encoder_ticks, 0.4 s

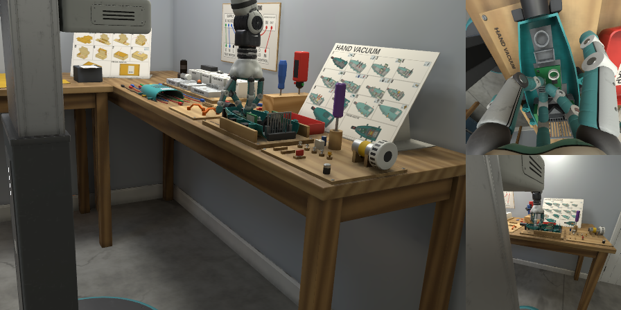R joints -5 46 114 -7 21 76, 506 31 920, -3 -5 -100, 44 -90 3, 9, tips 0 -12 145, 89 -29 145, 6 8 145, -9 12 147, -89 -29 145. Torso joints 856. Base. Camera -221 -1229 1179, 46 84 -27, 88 -47 4
1987,2572,3350,1967,2292,2911,9,0,-12,145,89,-29,145,6,8,145,-9,12,147,-89,-29,145,856,0,0,2048

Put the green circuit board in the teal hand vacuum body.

1974,2585,3329,1919,2324,2959,0,-1,6,133,89,-29,145,-7,2,137,9,-12,125,-90,-29,145,856,0,0,2048
